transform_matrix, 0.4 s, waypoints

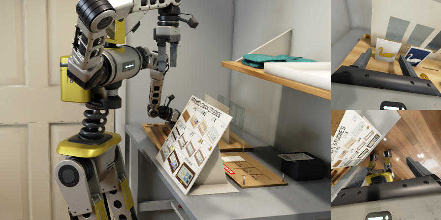R 303 -157 435, 0 0 -100, 0 -100 0, 110. L 170 735 61, 85 47 -26, 48 -88 0, 76. Base. Camera 743 -1606 600, -29 94 -20, 95 30 3
right matrix: 1.000 0.000 0.000 0.303 0.000 -1.000 0.001 -0.157 0.000 -0.001 -1.000 0.435; gripper: 0.110
left matrix: 0.229 0.483 0.845 0.170 0.123 -0.875 0.468 0.735 0.966 -0.003 -0.260 0.061; gripper: 0.076
base: 0.000 0.000 0.000

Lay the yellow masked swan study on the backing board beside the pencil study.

left matrix: 0.229 0.484 0.844 0.182 0.123 -0.875 0.468 0.741 0.966 -0.004 -0.260 0.057
